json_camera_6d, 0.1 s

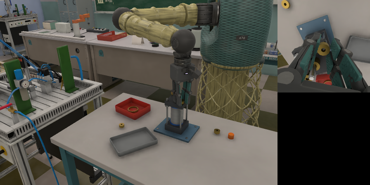R 171 25 931, 5 90 43, -94 19 -29, 23. Base. Camera 607, -5 -90 -43
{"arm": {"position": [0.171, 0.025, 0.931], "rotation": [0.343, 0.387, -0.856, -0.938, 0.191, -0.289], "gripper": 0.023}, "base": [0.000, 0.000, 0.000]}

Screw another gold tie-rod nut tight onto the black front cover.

{"arm": {"position": [0.171, 0.025, 0.931], "rotation": [0.218, 0.408, -0.887, -0.975, 0.140, -0.175], "gripper": 0.010}, "base": [0.000, 0.000, 0.000]}
